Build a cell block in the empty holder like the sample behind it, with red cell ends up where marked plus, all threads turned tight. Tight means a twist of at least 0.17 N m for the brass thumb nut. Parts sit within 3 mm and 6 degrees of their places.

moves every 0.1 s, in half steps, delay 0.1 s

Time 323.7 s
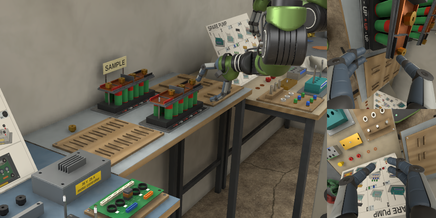C521 R602597731500600499424499435027t500478645i512521646m488521647e632566649 L540628638446576536438435544069t500542645i512457647m488456646e575563531

L461500536t500504500
L477498551t500506501
L492496545t500507501
Lt500506500
Lt500502500
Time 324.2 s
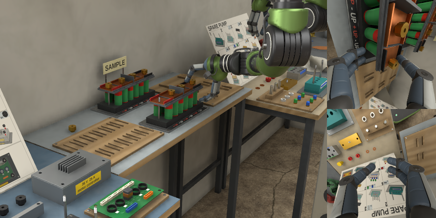C521 R600597730500600499424500435027t500478645i512521646m488521647e632566649 L531629641446577535436436542072t500545646i512457647m488456646e578564535

L504498502t500500499
Lt500499500
Lt500498500
hold
L504500502
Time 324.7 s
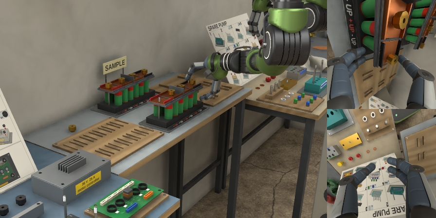C521 R601597730500600499424499435027t500478645i512521646m488521647e632566649 L532629643446577535436436543072t500546645i512457647m488456646e578564537

L520500506
L538500509
L550500499
L550500483
L535500464t500496500
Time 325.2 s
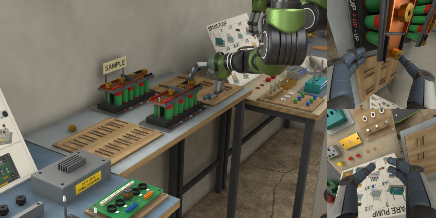C521 R601597730500600499424499435027t500478645i512521646m488521647e632566649 L536629645446577535436436542075t500548646i512457647m488456646e576564538

L514500451t500495500
L488502451t500495500
L467502460t500495500
L453504482t500496500
L451504508t500497500
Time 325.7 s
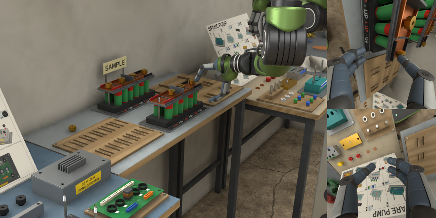C521 R601597730500600499424499435027t500478645i512521646m488521647e632566649 L539628637446576536437435543072t500545645i512457647m488456646e575563531

L464504531
L483504545t500498501
L511504549
L532504537t500497501
L544502514
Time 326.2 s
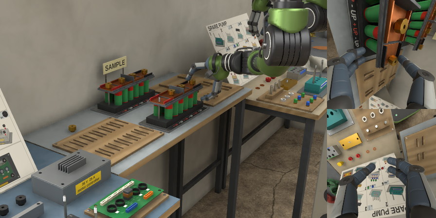C521 R601597730500600499424500435027t500478645i512521646m488521647e632566649 L533628642446576536436435542074t500547645i512457647m488456646e577564535

L547502489t500494500
L532500465t500494500
L514500451t500494500
L488500451t500496500
L464500456
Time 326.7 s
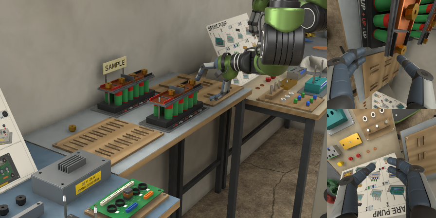C521 R601597731500600499424499435027t500478645i512521646m488521647e632566649 L541628642447576536437435543070t500543646i512457647m488456646e575564535

L451502481
L452498509t500504500
L467498532t500507500
L485498549t500509500
L512498549t500509500
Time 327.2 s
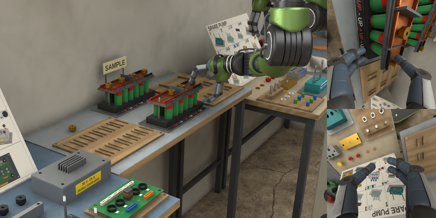C521 R601597730500600499424499435027t500478645i512521646m488521647e632566649 L533629637446577535436436542065t500539645i512457647m488456646e578563532

L535496546t500508500
L550498517t500501500
L548498491t500499500
L534498466t500498500
L514500453t500497500
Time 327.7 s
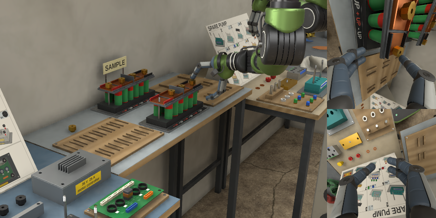C521 R601597731500600499424499435027t500478645i512521646m488521647e632566649 L539628644446577535436436542076t500549645i512457647m488456646e576564537

L488500455t500497500
L469500465t500496500
L456500488
L454502510
L466500534
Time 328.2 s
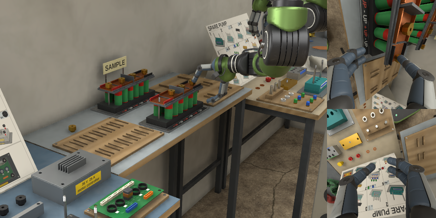C521 R601597730500600499424499435027t500478645i512521646m488521647e632566649 L537628636446577535436436543072t500545645i512457647m488456646e576563530

L479500548497500496500t500498501i500501500m500501500
L486490544484500478500
L488480532471500457500t500499501i500503500m500504500
L489466517461500441500t500493500i500505500m500505500
L493460510458500435500t500484498i500512499m500512499
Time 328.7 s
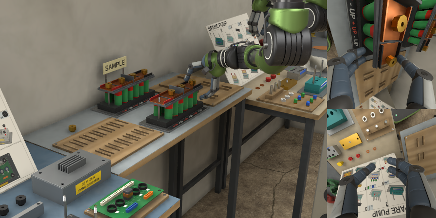C521 R601597730500600499424499435027t500478645i512521646m488521647e632566649 L531628643454584529430446546069t500543646i512458647m488457646e579564537

L494462508459502433500t500475494i500519497m500518497
L495466509459504436500t500497500i500504500m500504500
L495476509472504454500t500506501m500499501
L497486505t500507503i500497502m500497502
L496494503494502490500t500502501m500500501
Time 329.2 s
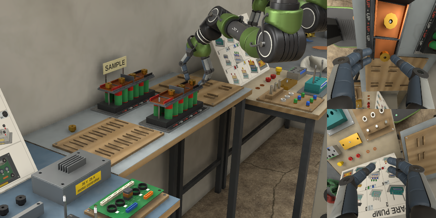C521 R601597730500600499424499435027t500478645i512521646m488521647e632566649 L530621645496600502416495555046t500531645i512469646m488468646e578566553

L497498501499494497500t500496500i500504500m500504500
L496500503500456500500t500495499
L496500503500412500500t500488497i500509498m500509498
L495500504500380500500t500498500i500501500m500501500
L495498504499366502500t500492499i500507499m500507499
